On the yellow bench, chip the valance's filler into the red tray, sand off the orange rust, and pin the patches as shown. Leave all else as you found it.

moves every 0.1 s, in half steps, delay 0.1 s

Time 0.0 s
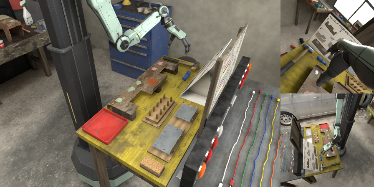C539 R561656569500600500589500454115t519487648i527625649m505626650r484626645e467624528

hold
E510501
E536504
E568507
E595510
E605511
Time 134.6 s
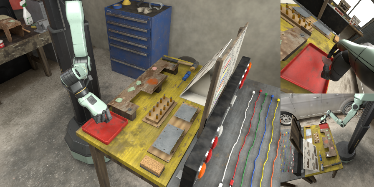C539 R446686428500600501583500445018t522530629i523581631m508554576r486551567e409656521

R501566502
R502546503
R501528502
hold
hold
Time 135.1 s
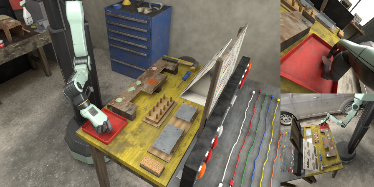C539 R445701428500600501583501445018t522530629i523581631m508554576r486551567e408657524

hold
hold
Rt500503499i501494498
Rt500501499i500498499
Rt500499500i500501500
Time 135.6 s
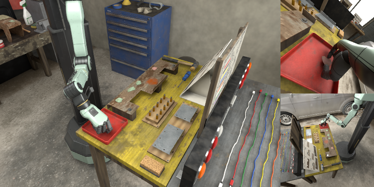C539 R446701428500600500583500444018t522530629i523581631m508554576r486551567e408657524

hold
Rt500498500i500501500
Rt500497500i499504500m500499505r500498504
Rt500496500i499505500m500498508r500497507
Rm500499510r500497508
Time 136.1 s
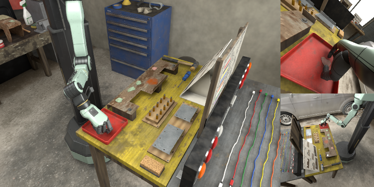C539 R446701428500600500583500444021t522528629i523584631m508553578r486550570e408657524

Rt500499500m500500507r500499507
Rm500500505r500500505
Rm500500503
Rm500500502r500500502
hold
Rm500500501
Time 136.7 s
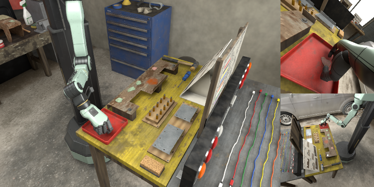C539 R446701428500600500583500444024t522526629i522586631m508552589r486548579e408657524

hold
R500498500
R500482500
R500462500t500499500i500501500
R500438500
R503420501
R511412507t500498499i500502499
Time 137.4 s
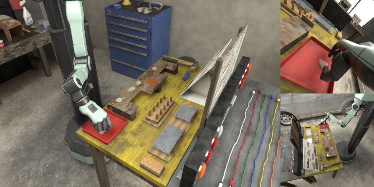C539 R446693428500600500583500444025t522525629i522587631m508552589r486548580e408657523

R522414522
R542442545t500499500
R561474566
R569494576
R570498577
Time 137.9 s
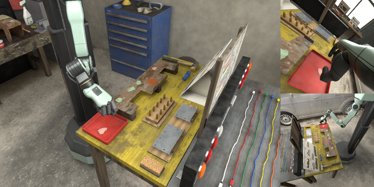C539 R454675437500600500583500444028t522523629i522589630m508552589r486548580e411657525

R569498576
R566498575
R566498575
R567498577
R567500577
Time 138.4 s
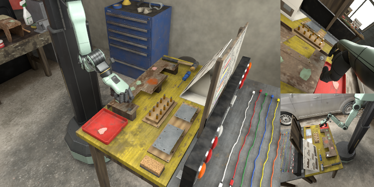C539 R474675458499600500583501444028t522523629i522589630m508552589r486548580e413660538

R566500575
R563498577
R561500582
R556500585
R552500586
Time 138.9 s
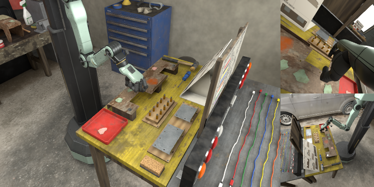C539 R492674480499600500583501444028t522523629i522589630m508552589r486548580e412661545

R548500588
R545500590
R540500593
R536502595
R533502597
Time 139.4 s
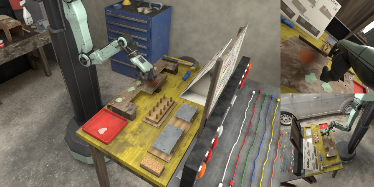C539 R505674505499600500583500444028t522523629i522589630m508552589r486548580e411661550

R528502597
R525502596
R527504595502498499500
R526504589
R522502578
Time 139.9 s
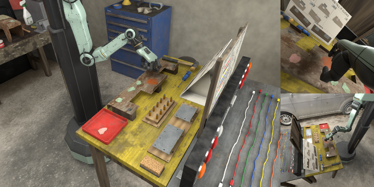C539 R514675532500600499583500444028t522523629i522589630m508552589r486548580e412661552

R516500556
R509500536
R504500519
hold
hold
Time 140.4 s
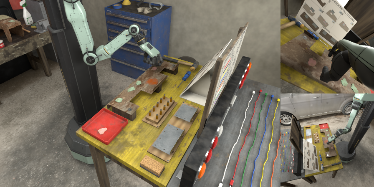C539 R518675547500600500583500445028t522523629i522589630m508552589r486548580e415661554

hold
hold
hold
hold
R503508510
R509520523
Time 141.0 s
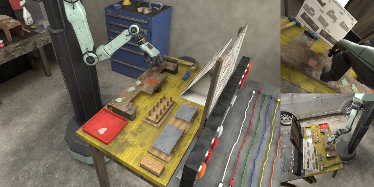C539 R518676547500600500583500445028t522523629i522589630m508552589r486548580e415660553

R512530537
R513536543
R509540536
R506538522
R502532508
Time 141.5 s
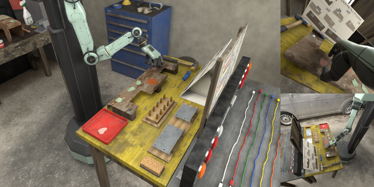C539 R521685556500600500583500445028t522523629i522589630m508552589r486548580e415661554

R499524503
R498512501
hold
R500502500
hold
Ri499501501
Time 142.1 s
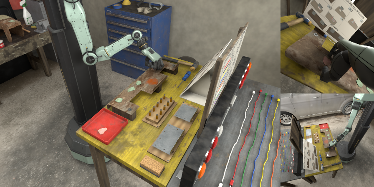C539 R521689557500600500583500445028t522523629i522589630m508552589r486548580e413661554

hold
Rt500502500i500499501
Rt500505500i500496501
Rt500505500
Rt500504500i501495500
Rt500503500i501495500
Ri501495500
Rt500502500i500495500
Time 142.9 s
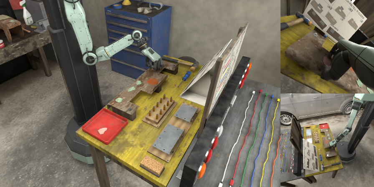C539 R521689557500600500583500445019t522529629i523583630m508552589r486548580e413661554

Rt500502500i500495500
Rt500503500i500495500
Rt500503500i501495500
Rt500500499i500499499
Rt500502498i500497498m500500498r500500498
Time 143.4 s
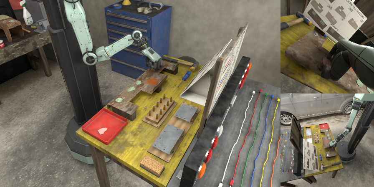C539 R521689557500600500583500445014t522532629i523577631m508552589r486548580e413661554

R500500500t501505497i501496497m500500496r500500496
R500492500
R500484500i501494498m500500496r500500496
R500480500t500504499m500500496r500500497
R500478500m500500496r500500497
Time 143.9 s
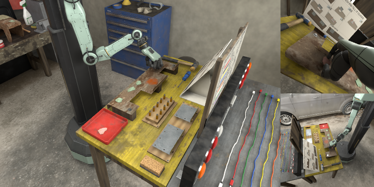C539 R521688557500600500583500445013t523533629i523579631m508552585r486548575e414661554

R500474500m500500496r500501497
R500472500
R500482500t500504498m500500496r500501497
hold
Rm500501497r500501497
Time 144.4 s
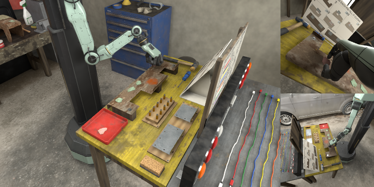C539 R521681557500600500583500445013t522532629i523578631m508552579r486549571e416660555

hold
R502498499
R513488490i501493497m500501499r500502499
R520480475
R507484448
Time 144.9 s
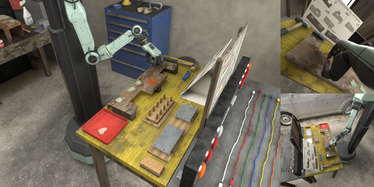C539 R522680556500600500583500445014t522532629i523578631m508554576r486551568e418660555

R487490422
R471494406
R463496399
R463498399
R465498400
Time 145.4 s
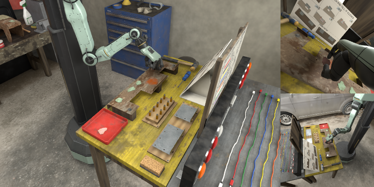C539 R518677534500600501584501445014t522532629i523578631m508554576r486552567e415661552

R464500401
R462498402
R457498402
R454500404
R452500408
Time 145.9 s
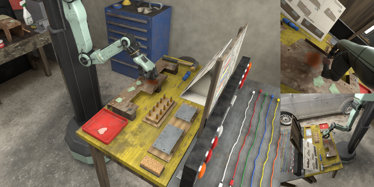C539 R507677506500600501584500445014t522532629i523578631m508554576r486552567e411661550

R447500408
R444500410
R440500412
R437500414
R434502418
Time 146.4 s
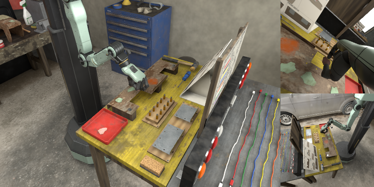C539 R492677481500600501584500445014t522532629i523578631m508554576r486552567e411661547

R431502420
R427502422
R428502424
R427502425
R427506425
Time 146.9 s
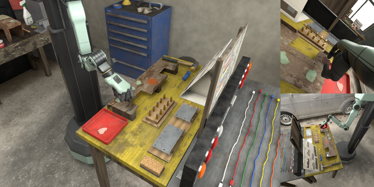C539 R472678459501600501584500445014t522532629i523578631m508554576r486552567e411660540

R431516429
R447544445
R468572465
R488582486
R497578499
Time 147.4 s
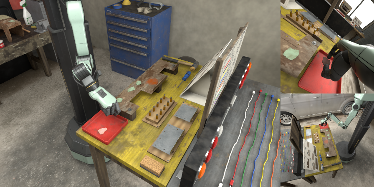C539 R456687442500600501584500445014t522532629i523578631m508554576r486552567e410659533

R501560502
R502540503
R504520502
R501506502
hold
